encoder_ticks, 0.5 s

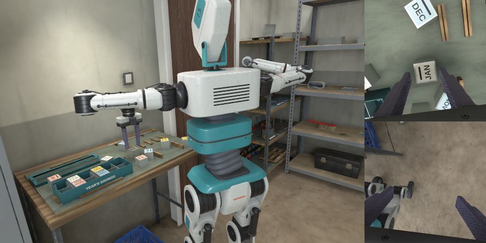R joints 104 84 -81 135 -73 105 -127, 288 -330 219, 0 0 -100, 0 -100 0, 128. L joints 92 79 -100 122 86 -83 64, 358 351 83, -1 0 -100, 35 -94 0, 59. Torso joints 406. Base. Camera -864 523 566, 89 -34 -29, -37 -93 -6
3228,3009,1124,3580,1218,3240,598,128,3099,2943,906,3437,3030,1102,2779,59,406,0,0,2048

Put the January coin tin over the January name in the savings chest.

3228,3009,1124,3580,1219,3240,598,128,3094,2945,904,3437,3024,1112,2779,59,406,0,0,2048
